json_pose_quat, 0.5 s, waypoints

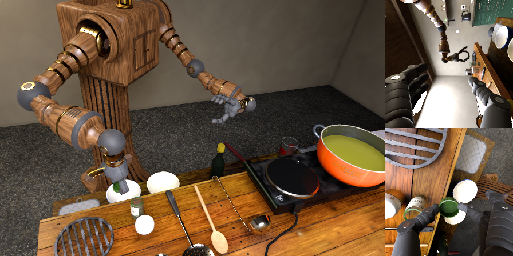R 410 -595 107, -12 14 -98, -90 40 17, 34, tips 0 -26 144, 23 78 145, 0 25 146, -23 78 145. L 582 -97 195, -45 -88 16, 7 -22 -97, 80, tips 0 49 145, 23 -48 147, 0 -48 147, -23 -48 146. Camera 857 -1101 844, -29 76 -59, 91 41 8
{"right": {"position": [0.410, -0.595, 0.107], "rotation": [0.012, 0.541, -0.836, -0.094], "gripper": 0.034, "thumb": [0.000, -0.026, 0.144], "index": [0.023, 0.078, 0.145], "middle": [0.000, 0.025, 0.146], "ring": [-0.023, 0.078, 0.145]}, "left": {"position": [0.582, -0.097, 0.195], "rotation": [0.119, -0.204, -0.614, 0.753], "gripper": 0.080, "thumb": [0.000, 0.049, 0.145], "index": [0.023, -0.048, 0.147], "middle": [0.000, -0.048, 0.147], "ring": [-0.023, -0.048, 0.146]}}

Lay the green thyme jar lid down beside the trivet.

{"right": {"position": [0.430, -0.646, 0.044], "rotation": [0.003, 0.573, -0.819, -0.003], "gripper": 0.019, "thumb": [0.000, 0.001, 0.133], "middle": [0.000, -0.014, 0.127]}, "left": {"position": [0.582, -0.097, 0.196], "thumb": [0.000, 0.050, 0.145], "ring": [-0.023, -0.048, 0.147]}}
